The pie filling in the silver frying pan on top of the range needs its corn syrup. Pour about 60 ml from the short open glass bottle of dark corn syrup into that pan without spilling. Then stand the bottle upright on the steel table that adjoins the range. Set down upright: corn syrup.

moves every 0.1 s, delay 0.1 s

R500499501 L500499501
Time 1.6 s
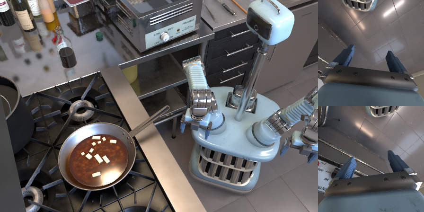C551 R540767422500600500595500469094e542740495 L636760390500600500595500469094e673740449

L500497501
Re499496502 L500494501e499496499
Re499491504 L501490501e500491500
R501499501e499486505 L501487501e500487500
Re499484506 L500484501e500484500
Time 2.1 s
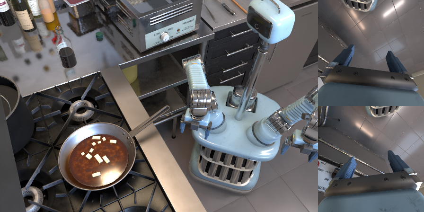C551 R540767422500600500595500469094e542737497 L636757390500600500595500469094e673737449

Re498482506 L500481501e500482499
Re498480506 L500479501e500480499
Re498480505 L501480500e500480500
Re499481504 L500481500e500481500
Re499484503 L500483501e500484500
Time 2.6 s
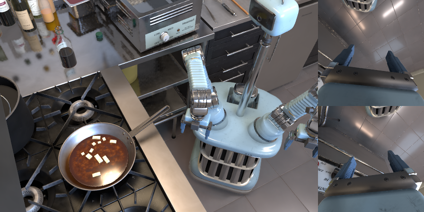C551 R540768422500600500595500469094e541726500 L636747390500600500595500469094e673726449

R500498500e499487502 L500485501e500487500
Re499490501 L501488501e500490500
R500497501 L501492501e499494499
hold
R501498501
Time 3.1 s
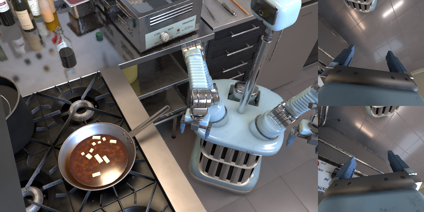C551 R540767422500600500595500469094e541722501 L636742390500600500595500469094e673722449

hold
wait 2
R495495507498502501500
R489492514496504502500
R481488521493506502500 L500498501
R475484526491508503500
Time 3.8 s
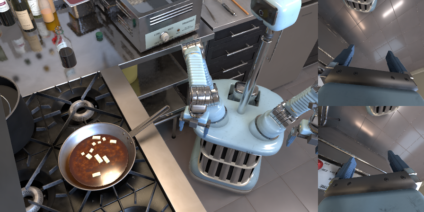C551 R537765426498600496594500465094e540722509 L636742390500600500595500469094e673722449

R469480529491510504500
R464478531490512505500
R460476530490513506500
R459476528490513506500
R458476526491514507500
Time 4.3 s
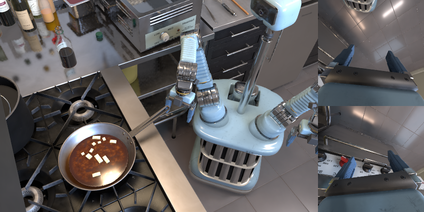C551 R518755441487597479585500447094e541724529 L636742390500600500595500469094e673722449

R456476526491515508500
R456476524491515508500
R456477522492515508500
R456478522493515509500
R456478522493515510500
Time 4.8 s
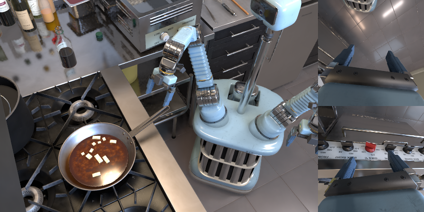C551 R494743454467590470567500426094e543726537 L636742390500600500595500469094e673722449

R456480521493515510500
R455481521493515510500e500501503
R456482521494515511500
R455482522495515511500
R456483522495514511500
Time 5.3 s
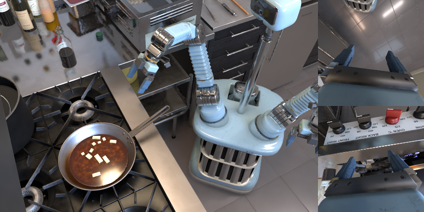C551 R470733466444578473544500410094e544726538 L636742390500600500595500469094e673722449

R457485522496514512500
R457486523496515513500
R457487523497514513500
R457488525497514513500
R458489526498514513500
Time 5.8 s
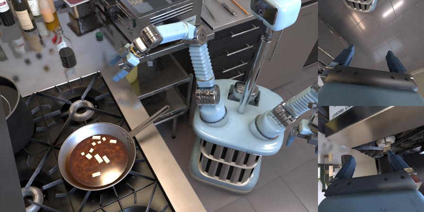C551 R446727478423562485519500402094e545725535 L636742390500600500595500469094e673722449

R457489528499514514500
R457490528500513514500
R457490531500513514500
R459491531500513514500
R462492531501512513500
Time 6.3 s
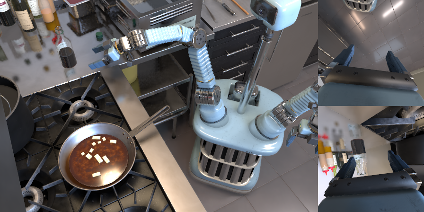C551 R423722495409542506494500400094e542723527 L636742390500600500595500469094e673722449

R466493528502510511500
R474494522501507509500
R482495516501505507500
R492497508501503504500
hold
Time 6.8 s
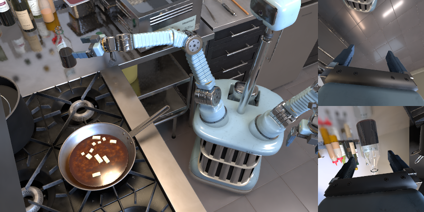C551 R409719507406527520479500402094e537724521 L636742390500600500595500469094e673722449

R500498500
hold
hold
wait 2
R502497500
R503496501
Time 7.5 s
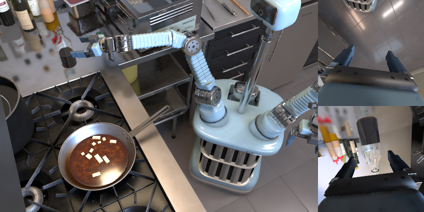C551 R408719507406526521479500402094e537724520 L636742390500600500595500469094e673722449

hold
hold
hold
R492501502
R483503503
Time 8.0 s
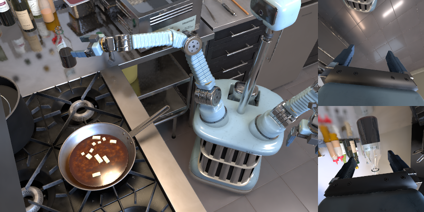C551 R407719507406526521479500402094e536724520 L636742390500600500595500469094e673722449

R477506504
R474506506
R473506506
R474505506
R479504506
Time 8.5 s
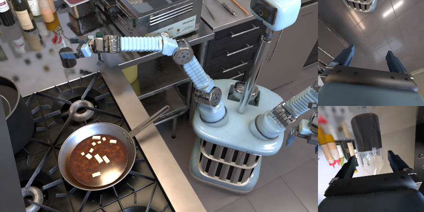C551 R393724510406526521479500402094e525729508 L636742390500600500595500469094e673722449

R484502505
R492500502
R498499501
hold
hold
R501498501500500500460
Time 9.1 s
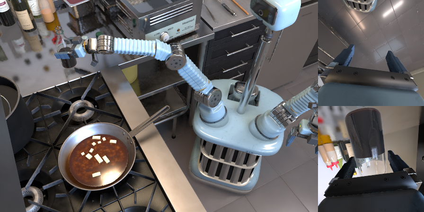C551 R388725511406526521479500402094e520732506 L636742390500600500595500469094e673722449

R501498501500500500460
R501498501500500500460
R502498501500500500460
R502497500500500500490
R503490496500500500490
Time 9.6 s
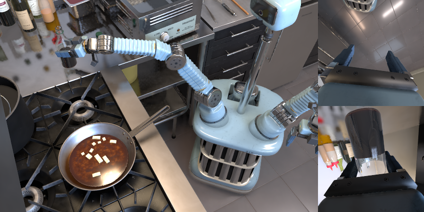C551 R388725511406526521479500402074e520732506 L636742390500600500595500469094e673722449

R505482491501499500490
R508477482505495500500
R511478473509491499500
R514481466512489499500
R515484461514488499500
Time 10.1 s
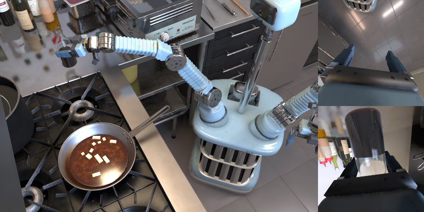C551 R391718501405527515488510401074e522731504 L636742390500600500595500469094e673722449

R516487458514488499500
R517489455514487499500
R519491453515487500500
R520492451515488500500
R521492448514488501500
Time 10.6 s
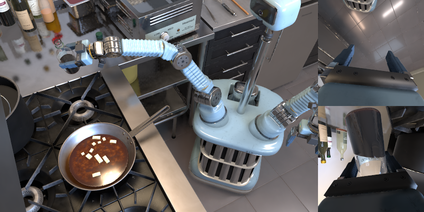C551 R400713477404526500510537408074e526728503 L636742390500600500595500469094e673722449

R520493449514488501500
R521494448515487501500
R522494448515488502500
R521495448515488503500
R521496447515488503500
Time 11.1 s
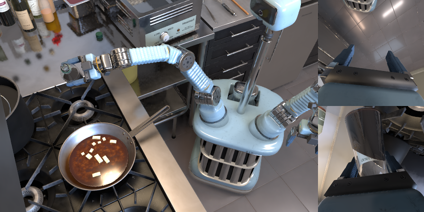C551 R410711449405527486528561426074e527728496 L636742390500600500595500469094e673722449

R521497450515488503500
R521497451515488503500
R520497454515489504500
R519497456515489505500
R517498461515489506500
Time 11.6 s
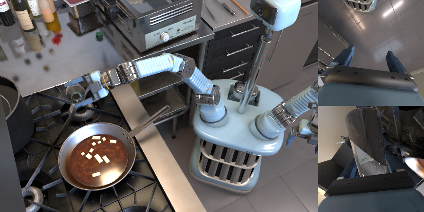C551 R420711422408527474537580453074e527731485 L636742390500600500595500469094e673722449

R516499464515489506500
R514499469515489506500
R512500473514490506500
R508500481513491506500
R506500487512492506500
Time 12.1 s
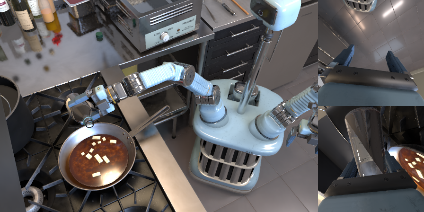C551 R427712404411527463535592484074e527734478 L636742390500600500595500469094e673722449

R503499493510493506500
R503498497507495504500
R502498500503498502500
hold
hold
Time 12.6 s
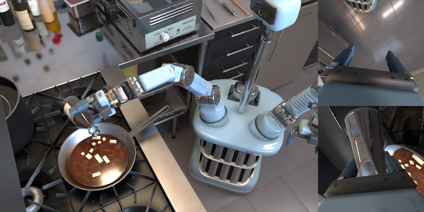C551 R428714401413526459529596499074e526734479 L636742390500600500595500469094e673722449

hold
R502496501501500501500
hold
R501496502504500504500
R500495503507500507500
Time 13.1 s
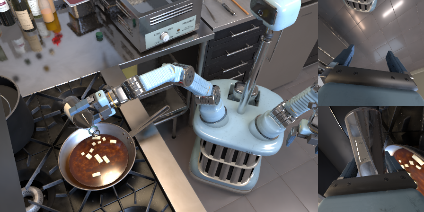C551 R428713401413526459529596500074e526734479 L636742390500600500595500469094e673722449

R501493502510500509500
R502493501512500509500
R501493501511500509500
R501494502509500507500
R502495501505500504500
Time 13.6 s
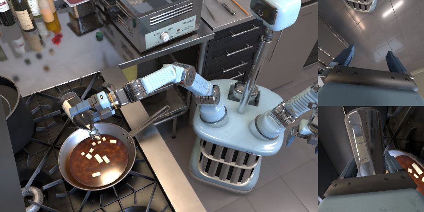C551 R427712401409520463514597518074e528733479 L636742390500600500595500469094e673722449

hold
hold
hold
hold
hold
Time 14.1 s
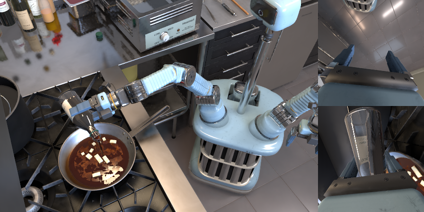C551 R427711401409519464512597521074e528733478 L636742390500600500595500469094e673722449

R502496502
hold
hold
hold
hold
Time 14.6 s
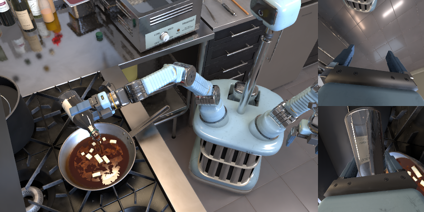C551 R427711402409519464512597521074e528733479 L636742390500600500595500469094e673722449

hold
hold
hold
hold
hold
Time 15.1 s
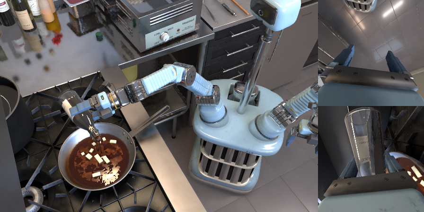C551 R427711402409519464512597521074e528733479 L636742390500600500595500469094e673722449

hold
hold
hold
hold
hold
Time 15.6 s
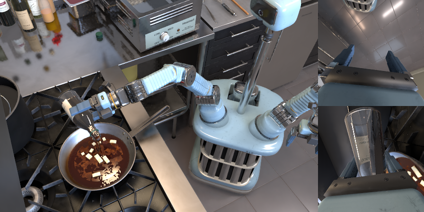C551 R427711402409519464512597521074e528733479 L636742390500600500595500469094e673722449

hold
hold
hold
hold
hold
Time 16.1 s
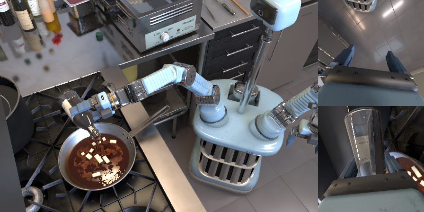C551 R427711402409519464512597521074e528733479 L636742390500600500595500469094e673722449

hold
hold
hold
hold
hold
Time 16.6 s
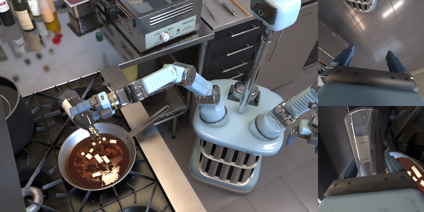C551 R427711402409519464512597521074e528733479 L636742390500600500595500469094e673722449

hold
hold
R502497501499500500500
R503497501496502498500
R504496501492503495500
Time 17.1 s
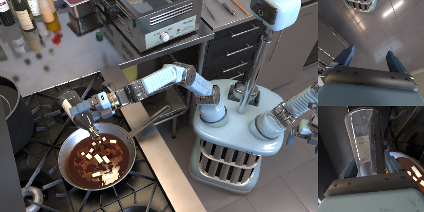C551 R427711402409520464513597520074e528733478 L636742390500600500595500469094e673722449

R504495501488504493500
R503494503485506492500
R503495506485506492500
R502495508485506492500
R501494512485507493500
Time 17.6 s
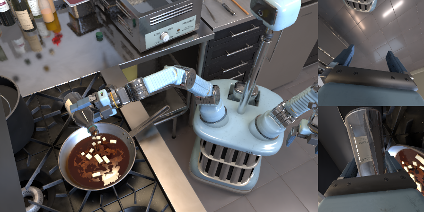C551 R428710403409524467528596494074e528735476 L636742390500600500595500469094e673722449

R500495515485507493500
R500494518485507494500
R499495520485507494500
R497495523484507494500
R496495526484508494500
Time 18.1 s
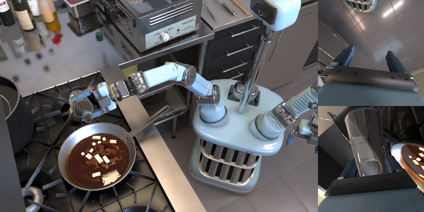C551 R427709411408527472537585463074e528732481 L636742390500600500595500469094e673722449

R495494529484508495500
R494495531485508496500
R492496535485508496500
R491496537485509496500
R490496540485509497500
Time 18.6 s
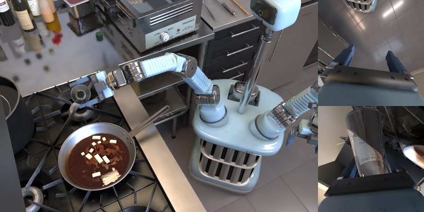C551 R423708428407528477536566434074e530728491 L636742390500600500595500469094e673722449

R488496543485510497500
R486497546485510497500
R485498548485510498500
R484499551485511499500
R483499553485511499500
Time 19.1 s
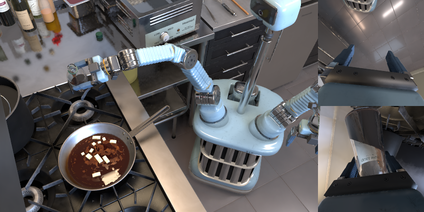C551 R415708452405527486525541412074e531726502 L636742390500600500595500469094e673722449

R481501553486511499500
R481502553487512500500
R480503552489512501500
R480504552489512501500
R479506551490512501500
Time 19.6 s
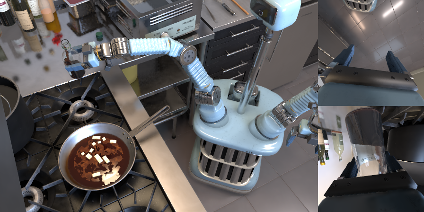C551 R404711480403526500505518402074e529726507 L636742390500600500595500469094e673722449

R479509551490513501500
R479513548492513501500
R481515542494512501500
R486516532496509501500
R491515522498506501500
